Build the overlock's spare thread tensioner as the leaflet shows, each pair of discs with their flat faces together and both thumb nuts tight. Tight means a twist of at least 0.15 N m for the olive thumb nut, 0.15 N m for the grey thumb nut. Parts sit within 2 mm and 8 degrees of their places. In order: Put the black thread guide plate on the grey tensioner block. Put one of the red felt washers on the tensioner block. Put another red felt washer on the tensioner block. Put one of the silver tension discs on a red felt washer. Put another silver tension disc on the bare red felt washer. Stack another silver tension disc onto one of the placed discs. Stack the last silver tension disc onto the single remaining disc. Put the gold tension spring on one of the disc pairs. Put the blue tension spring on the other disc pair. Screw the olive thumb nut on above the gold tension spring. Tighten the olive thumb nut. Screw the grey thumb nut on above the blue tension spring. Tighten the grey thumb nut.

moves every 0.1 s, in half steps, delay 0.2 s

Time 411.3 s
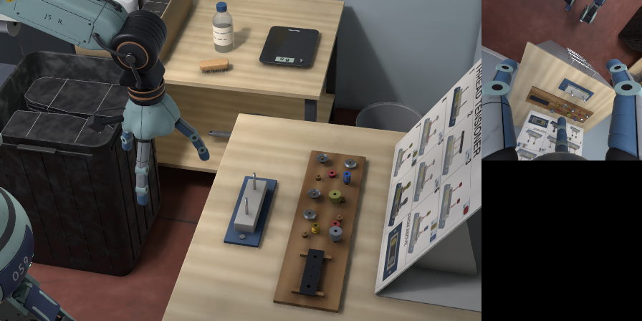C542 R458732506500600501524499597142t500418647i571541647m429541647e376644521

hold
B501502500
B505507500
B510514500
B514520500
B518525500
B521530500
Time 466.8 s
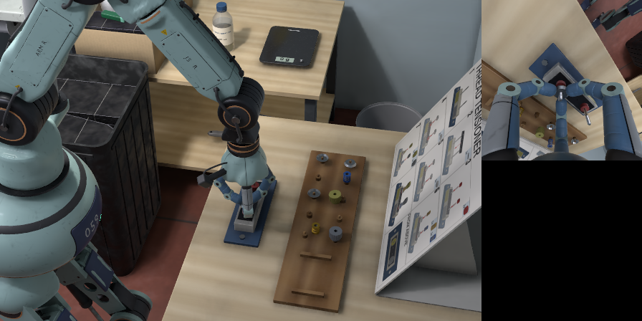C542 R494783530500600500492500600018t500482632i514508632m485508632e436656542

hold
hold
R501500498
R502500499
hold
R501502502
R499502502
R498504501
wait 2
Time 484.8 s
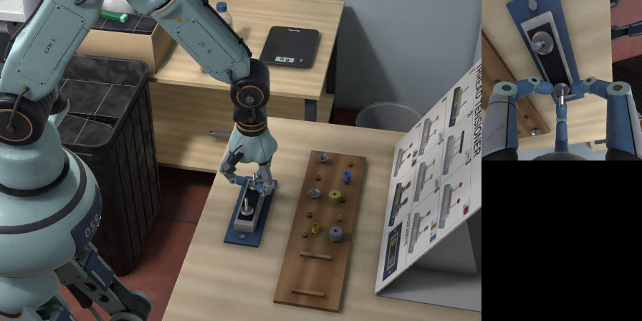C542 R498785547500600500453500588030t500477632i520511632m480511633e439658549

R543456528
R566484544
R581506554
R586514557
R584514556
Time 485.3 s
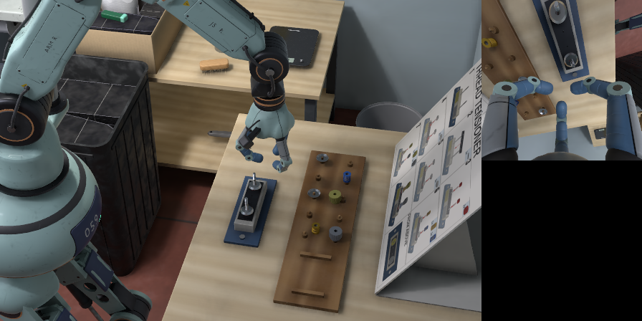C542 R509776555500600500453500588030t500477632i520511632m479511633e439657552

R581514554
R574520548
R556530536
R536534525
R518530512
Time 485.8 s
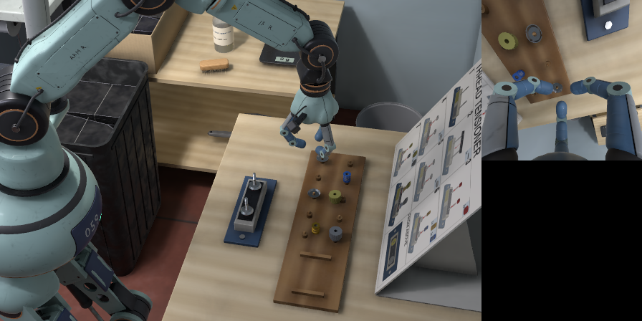C542 R531781569499600499453500588030t500477632i520511632m479511633e455672558

R507522504
R502514501
hold
hold
hold
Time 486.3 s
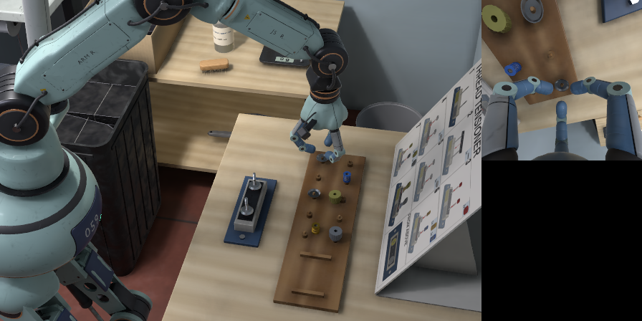C542 R535787572500600500453500588030t500477632i520511632m479511633e461678561

R499514498
R498528499
R498528501
R500518500
R500510500
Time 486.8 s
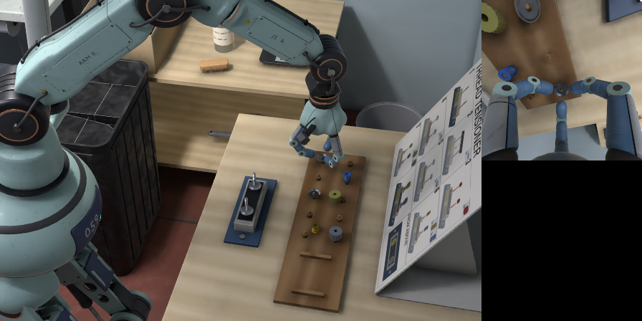C542 R534791572500600500453500588030t500477632i520511632m479511633e462680561

hold
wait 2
Rt500505500i496498500m504498500
hold
Ri496498500m504498500
Rt500503500i496498500m504498500
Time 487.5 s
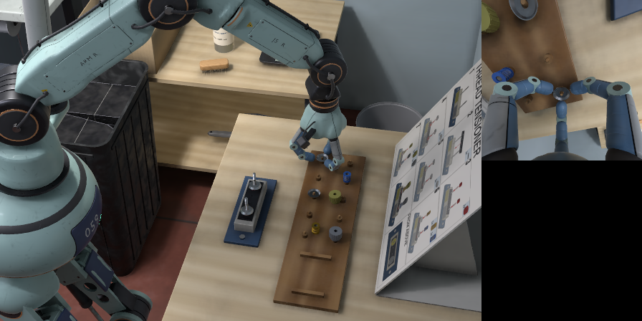C542 R534793572500600500453500588029t500478632i519511632m480511633e463681561

Rt500498500i499500500m501500500
Rt500500499i497499498m503498498
Rt500501498i496498497m504498497
Rt500503498
Rt500503499m504498498
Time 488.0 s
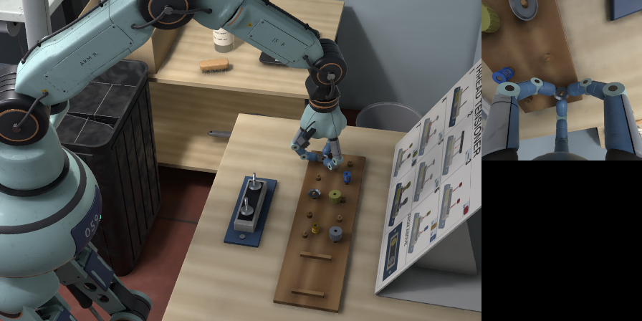C542 R534793572500600500453500588021t500481632i516509632m484509632e463681561

Rt500502500
R500498500
R500490500
R500474500
R499454498
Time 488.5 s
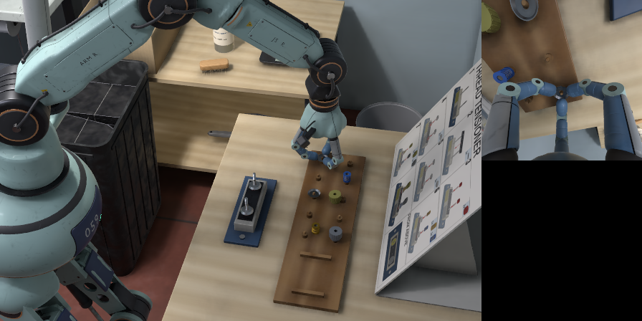C542 R534792572500600500453500588019t500482632i515509631m485509632e462681561

R487438491
R467428480
R447438465
R428468449
R417490442
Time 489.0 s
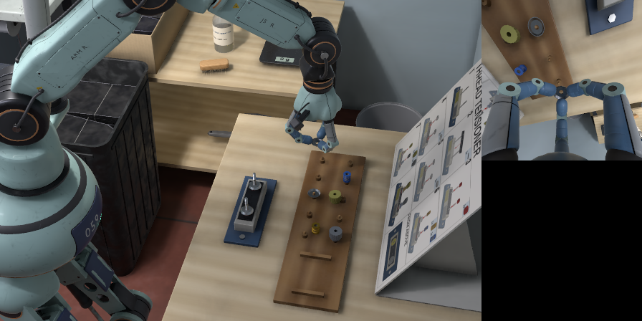C542 R530777569501600500453500588019t500482632i515509631m485509632e456672559

R413498441
R416500444
R419500446
R433504454
R454508469
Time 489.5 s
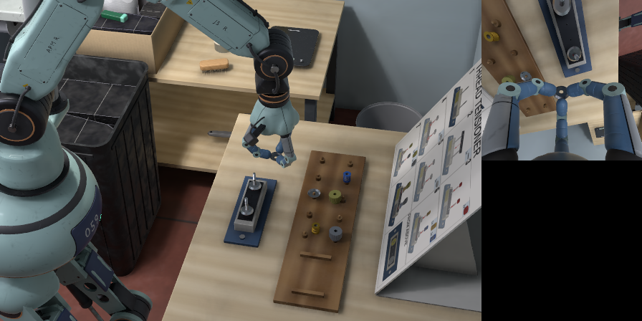C542 R507775553501600500453500588019t500482632i515509631m485509632e440658552

R475508484
hold
hold
hold
hold
Rt500502498i498498499m502498499
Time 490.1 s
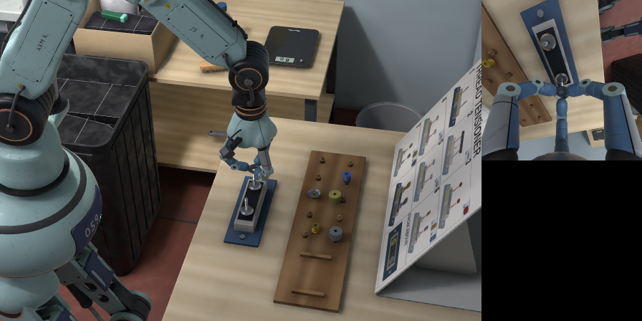C542 R498776547500600500453500588019t500482632i515509631m485509632e433654549

hold
hold
hold
R499502498
R499506498
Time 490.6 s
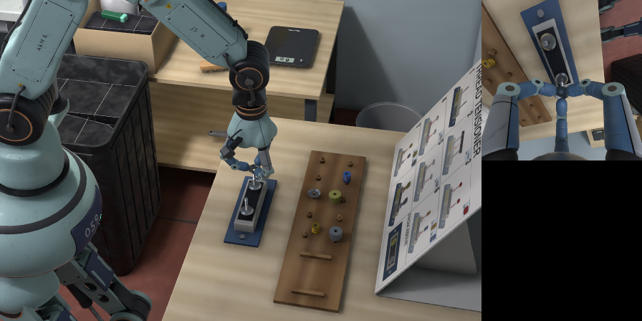C542 R498776547500600500453500588019t500482631i515508632m485508632e433654549

R498508501
R500510500
R500510500
R500512500
R500512500
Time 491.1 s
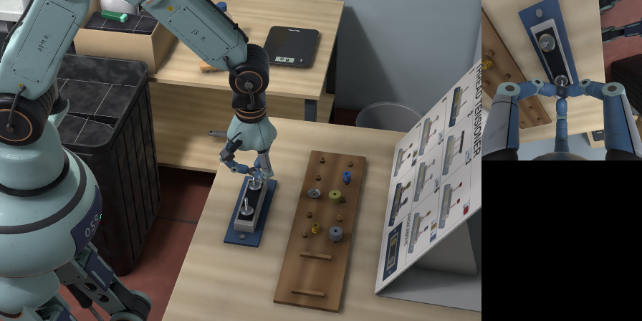C542 R498778547500600500453500588019t500482631i515508632m485508632e434655549

R500512500
R500510500
R500510500
R500512500
R500512500
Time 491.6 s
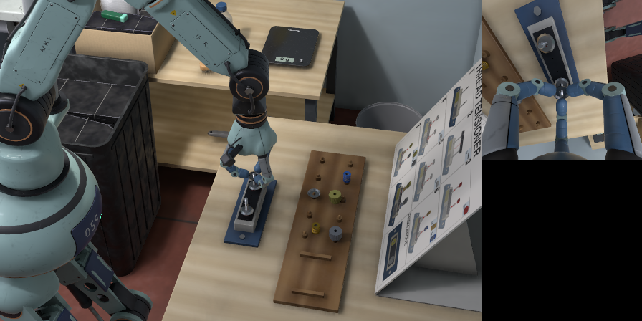C542 R498781547500600500453500588019t500482631i515508632m485508632e436656549

R500510500
R500500500
hold
hold
hold
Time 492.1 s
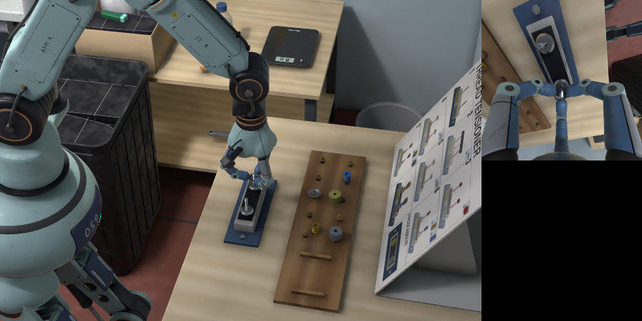C542 R498782547500600500453500588019t500482631i515508631m485508632e437656549

hold
hold
R498500501
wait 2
R499502498
R501502498
R504502499
R502504499
R501504502
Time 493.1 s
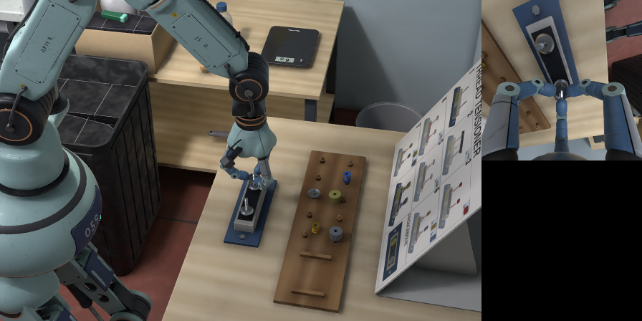C542 R498782547500600500453500588019t500482631i515508632m485508632e437656549

hold
R500502500
R499502498
hold
hold
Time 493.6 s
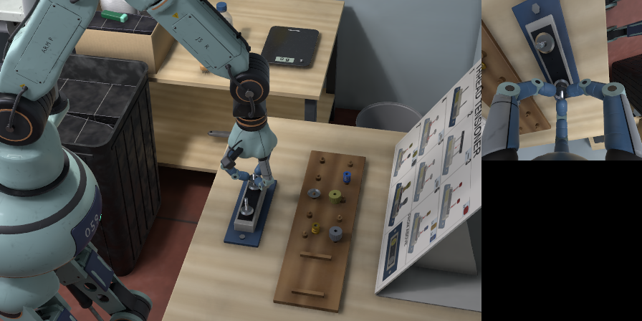C542 R498783547500600500453500588019t500482631i515508632m485508632e437657549

hold
R500504500
R500508500
R500508500
R500508500
R500508500
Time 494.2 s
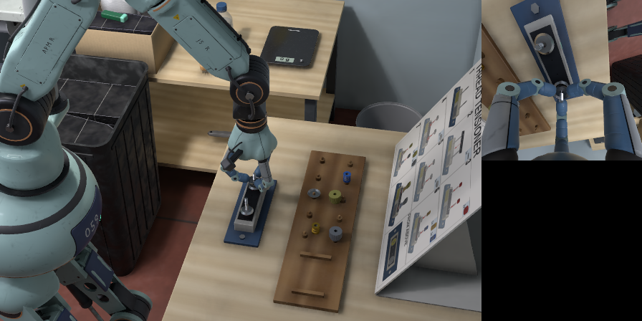C542 R498784547500600500453500588019t500482631i515508632m485508632e438657549

R500508500
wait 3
Rt500501500i499499500m501499500
Rt500501500i499500500m501500500
Rt500498500i502501500m498501500
Rt500495500i504502500m496502500
Rt500496500i504502500m496502500
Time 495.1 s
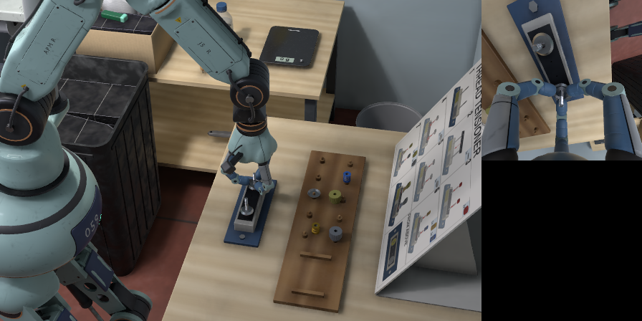C542 R498785547500600500453500588019t500482632i515509632m485509632e439658549

Ri504502500m496502500
Rt500499500
Rt500499501i502501501
R500498500
R500496500
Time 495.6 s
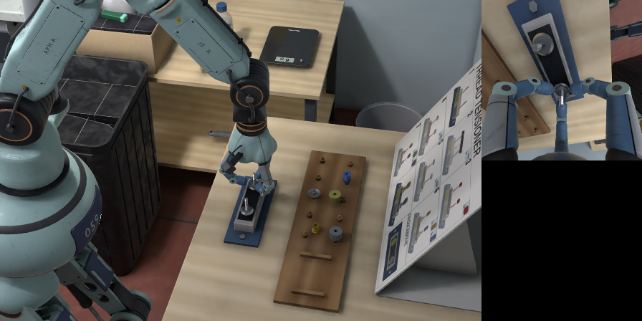C542 R498785547500600500453500588029t500477631i520511632m480511632e439658549

R500488500
R500474500
R510462499
R529456498
R553468496
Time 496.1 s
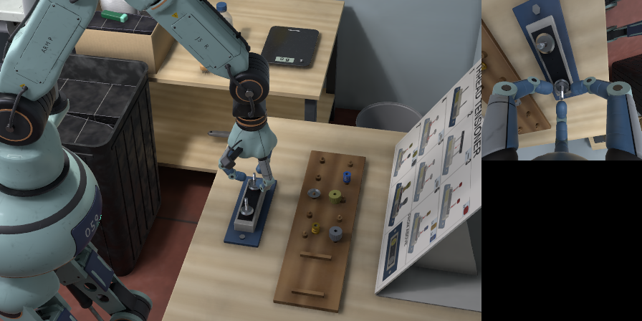C542 R498781547500600500453500588030t500477632i520512633m480511632e437656549

R578494495
R592516493
R592522493
R576526496
R555532497
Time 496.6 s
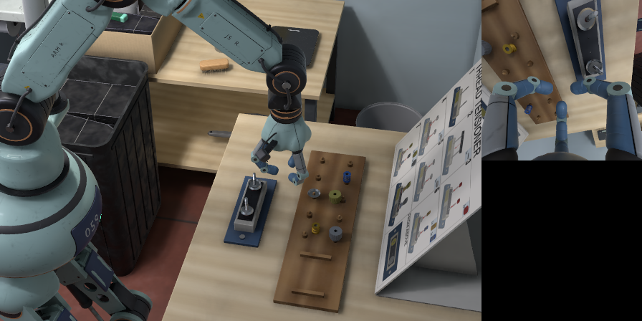C542 R517778546500600500453500588030t500477632i520512633m480511632e445662549

R534534497
R516530498
R506520498
R502510499
R500504500
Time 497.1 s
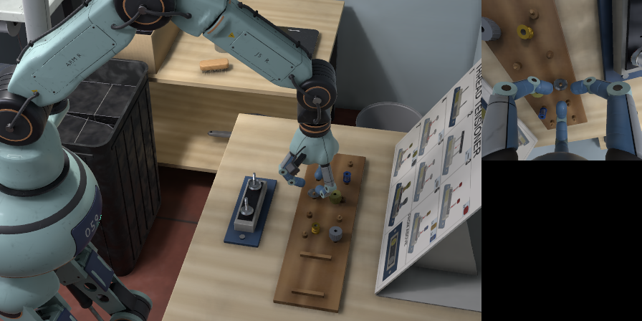C542 R528786545500600500453500588030t500477632i520512633m480511632e456673548

hold
hold
hold
R500514500
R502526499
R502526499
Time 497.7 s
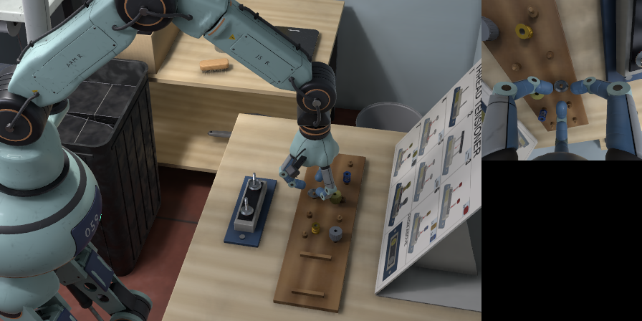C542 R528787545500600500453500588030t500477632i520512633m480511632e457673548

R500520500
hold
R500504500
hold
hold
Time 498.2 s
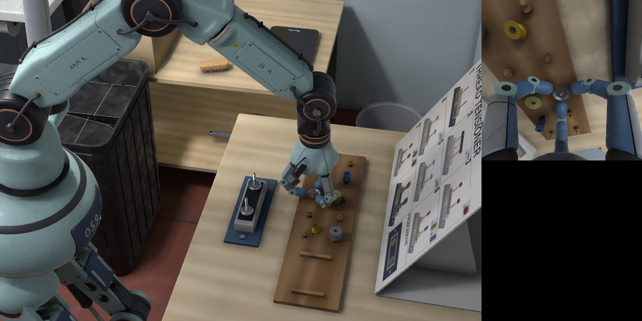C542 R528793545500600500453500588030t500477632i520512633m480511632e459676548

Rt500506500i495497500m504498501
hold
Rm504498500
Rt500503500i495497500m505497500
Rt500500499i497499498m503499498
R500500500t500501498i495498497m504498497
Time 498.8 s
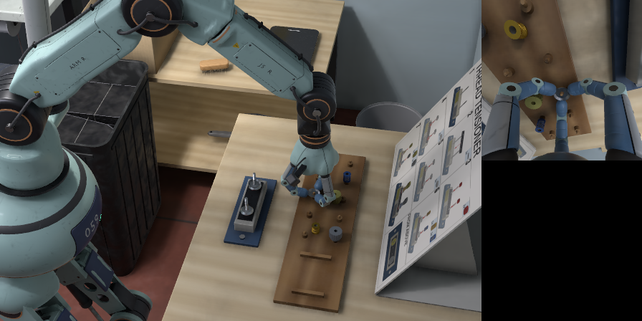C542 R528793545500600500453500588022t500482633i516509633m483510633e459676548

Ri496498496
Ri497498498
R500500500
R500494500m502499500
R500484500i499499499
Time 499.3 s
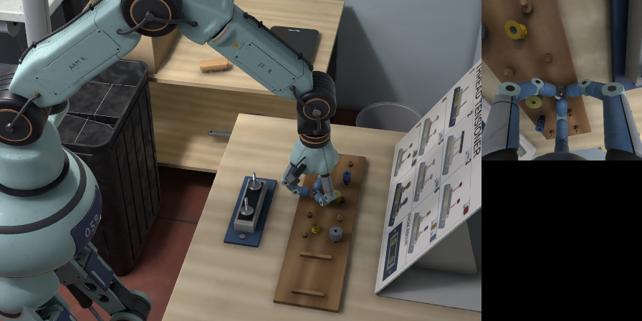C542 R528792545500600500453500588018t500482631i514508631m485509631e459676548

R500468500
R498454499m501498499
R486440494
R467432486
R443448474
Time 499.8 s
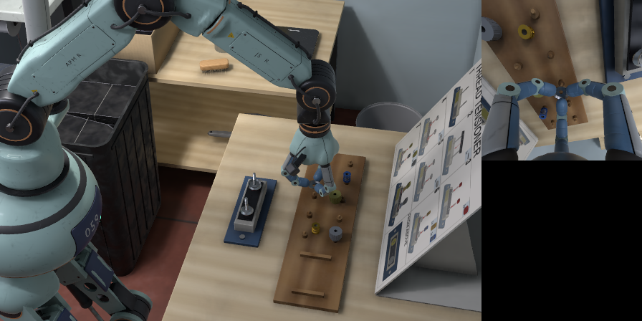C542 R528784545500600500453500588018t500482632i514508631m485508632e456673548

R424474465t500502499i499498500
R417490461
R412496460
R418500465
R427502468
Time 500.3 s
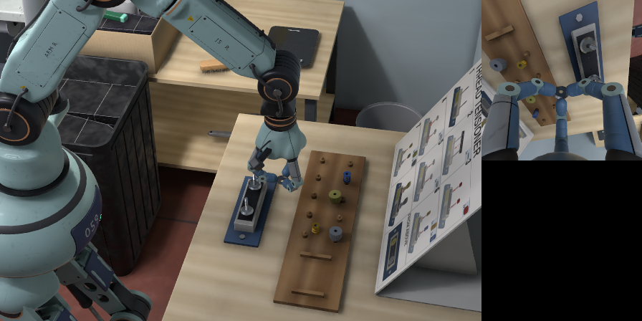C542 R510775536501600500453500588018t500482632i514508632m485508632e441660545

R447506475
R467508484
R484506494
hold
hold
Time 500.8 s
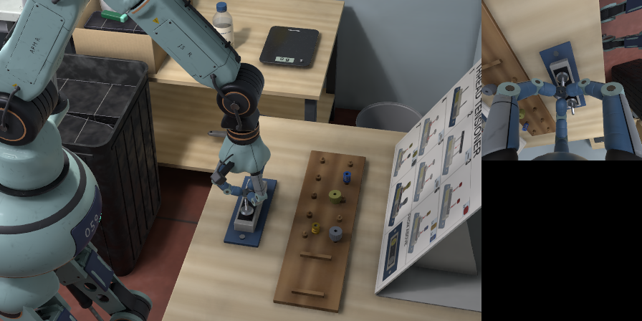C542 R494776530501600500453500588018t500482632i514507632m485508632e431653543

R500500500501500502500
hold
hold
hold
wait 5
R500504500
